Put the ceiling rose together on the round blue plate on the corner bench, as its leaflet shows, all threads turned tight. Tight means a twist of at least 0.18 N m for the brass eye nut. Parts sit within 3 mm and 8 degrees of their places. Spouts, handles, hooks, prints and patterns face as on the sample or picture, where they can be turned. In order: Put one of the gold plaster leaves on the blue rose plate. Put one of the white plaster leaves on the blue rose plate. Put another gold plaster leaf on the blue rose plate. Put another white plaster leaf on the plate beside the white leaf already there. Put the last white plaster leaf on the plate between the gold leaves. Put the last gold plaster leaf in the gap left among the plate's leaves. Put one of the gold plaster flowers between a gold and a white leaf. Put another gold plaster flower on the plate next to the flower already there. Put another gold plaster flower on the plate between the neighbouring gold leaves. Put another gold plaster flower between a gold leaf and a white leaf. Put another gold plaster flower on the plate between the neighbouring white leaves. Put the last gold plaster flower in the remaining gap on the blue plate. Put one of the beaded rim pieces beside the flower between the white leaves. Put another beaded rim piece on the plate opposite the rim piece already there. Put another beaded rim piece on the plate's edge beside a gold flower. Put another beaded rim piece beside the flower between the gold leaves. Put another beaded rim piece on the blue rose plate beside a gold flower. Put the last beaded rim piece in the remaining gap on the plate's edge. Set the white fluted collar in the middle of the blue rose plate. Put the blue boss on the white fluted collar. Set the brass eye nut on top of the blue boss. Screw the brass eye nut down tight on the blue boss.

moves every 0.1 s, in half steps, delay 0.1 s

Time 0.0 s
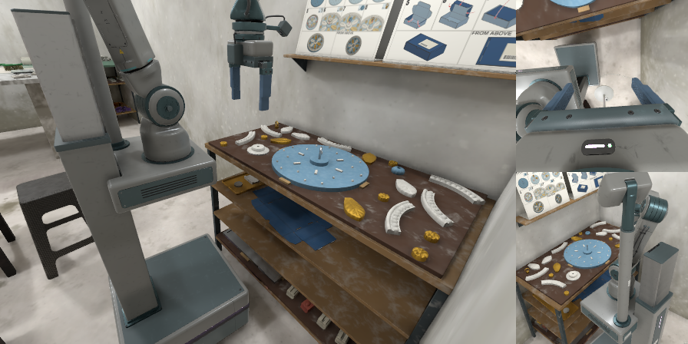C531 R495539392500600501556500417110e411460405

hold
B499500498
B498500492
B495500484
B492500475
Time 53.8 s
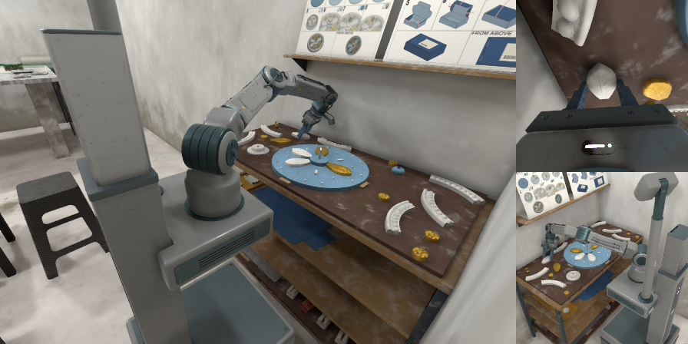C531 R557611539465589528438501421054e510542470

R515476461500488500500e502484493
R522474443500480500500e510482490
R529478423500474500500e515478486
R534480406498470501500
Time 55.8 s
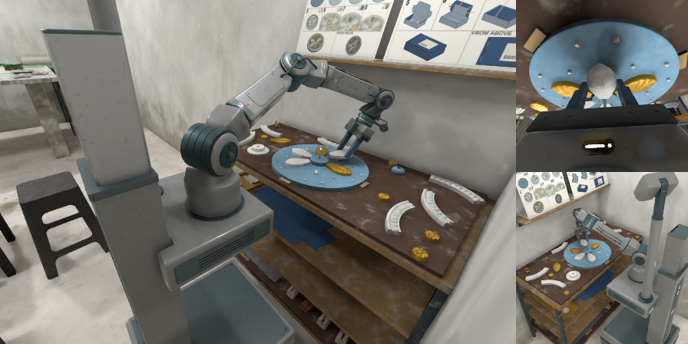C531 R585603467457590494518502402054e527529455

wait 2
R500502500
R500506500
R500514500
R498520501
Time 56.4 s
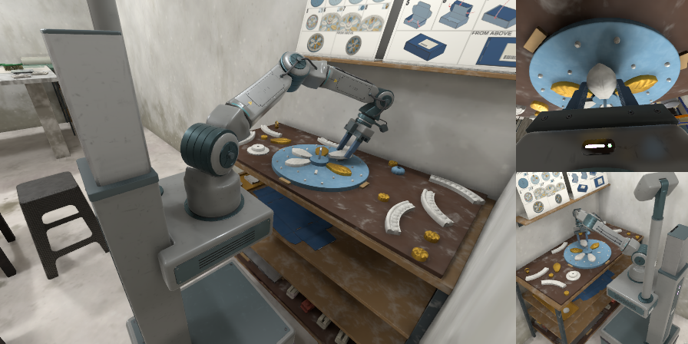C531 R585604467457590494518502402054e527530455

R498522501
R500520500
R502514499
R500508500
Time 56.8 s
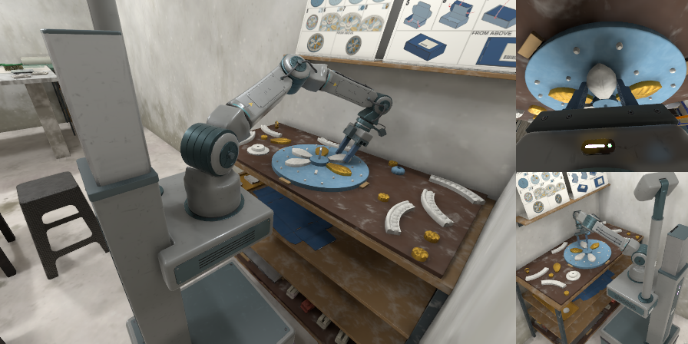C531 R585608467457590494518502402054e527532456

R500506500
hold
R500506500500500500500
hold
R500506500500500500510
R500506500500500500508
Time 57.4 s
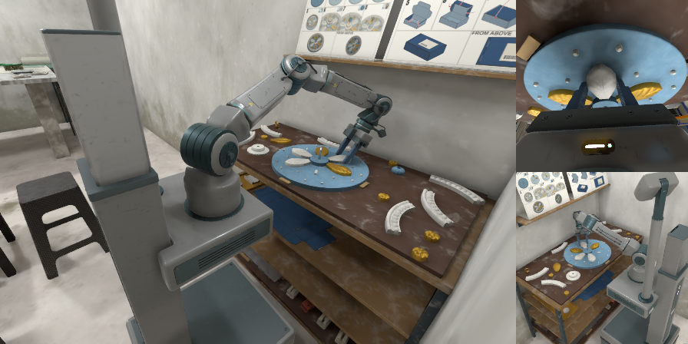C531 R585609467457590494518502402054e527532456

hold
hold
hold
hold
R500494500
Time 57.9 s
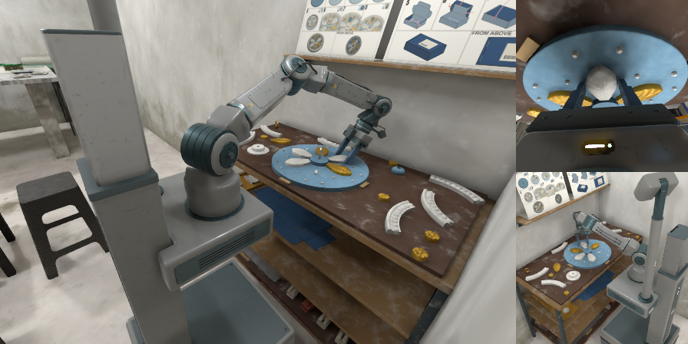C531 R585610467457590494518502402062e527532456

R500488500
R496480501
R488474504500500497500
R471470515501502494500e458470514
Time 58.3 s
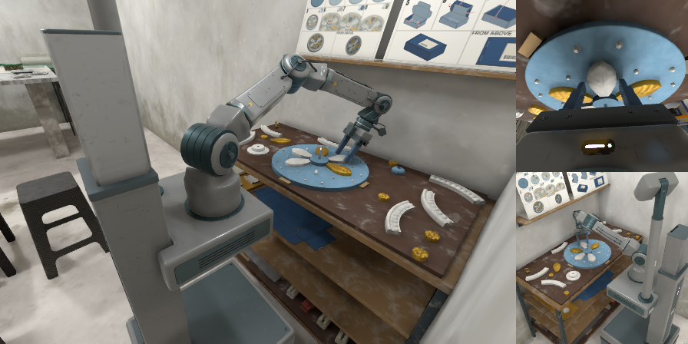C531 R584607467457590494518502402062e527531456

R451470525501504492500
R431474538500506487500
R419478549502508483509
R419486562502508483500e399458522
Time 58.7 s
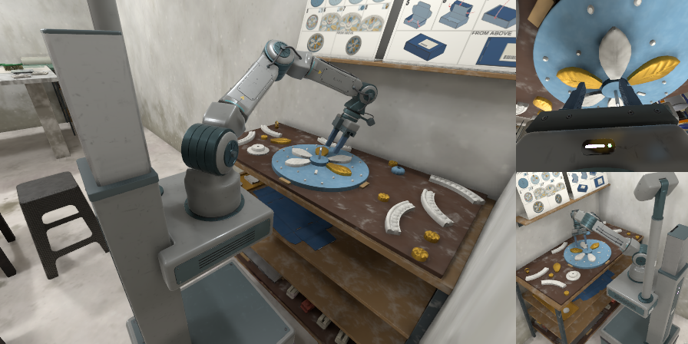C531 R572601474464593496514501401062e514522459

R426492571502508483500e404476523
R432500582502508483500e413488521
R435502587501508482500e421496518
R438504590499508483500e423504518
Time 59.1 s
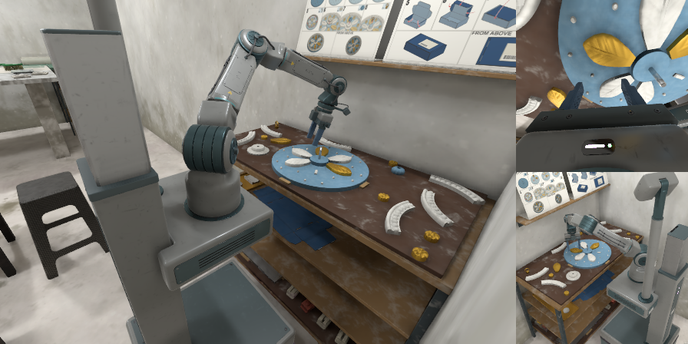C531 R556600490476597500508502400071e493515464

R438504590501508482500e428510517
R438506590501508482500e429514516
R437508586501508482500e432520516
R443512576501508484500e439524516
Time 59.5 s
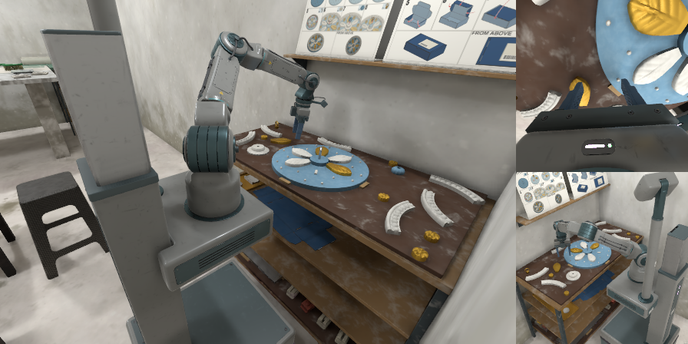C531 R542601509489599501502501400071e477517468

R450514566500506487500e450526513
R464514548500504490500
R476512528501502494500
R488506511
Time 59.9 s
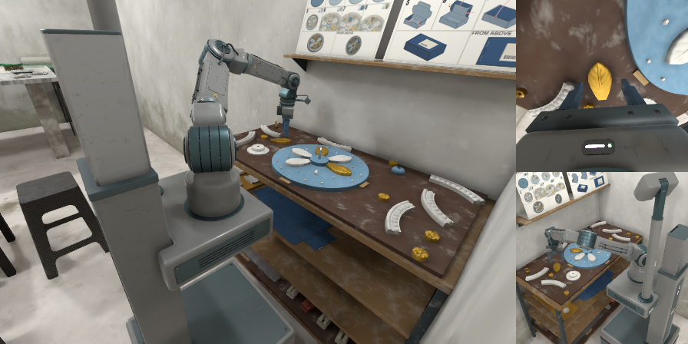C531 R532604522498600500498500400071e466522471

R497502502502500499500
hold
hold
hold
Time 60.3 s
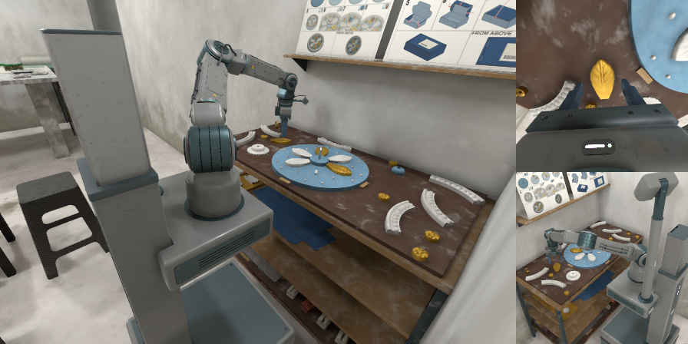C531 R531604523499600501498501400071e464523471

R502504499
R502510499
R502522499
R500530500
R499534498
